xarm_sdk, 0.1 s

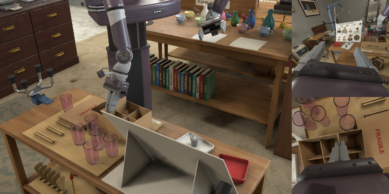R 462 -288 108, 21 -43 -88, -89 -46 1, 6. L 348 252 303, 83 -56 -7, -54 -76 -37, 94. Base. Camera 1592 -537 796, -82 30 -49, 37 93 -5
right.set_servo_cartesian([462.2, -287.5, 108.5, 179.4, -28.7, -62.6])
right.set_gripper_position(54)
left.set_servo_cartesian([348.4, 252.3, 303.4, -100.8, -67.8, -113.9])
left.set_gripper_position(850)
base.move(0.0, 0.0, 0.0)

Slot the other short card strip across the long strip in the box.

right.set_servo_cartesian([462.3, -287.3, 86.2, 179.6, -28.7, -62.6])
right.set_gripper_position(33)
left.set_servo_cartesian([349.2, 252.1, 303.1, -100.7, -67.8, -114.0])
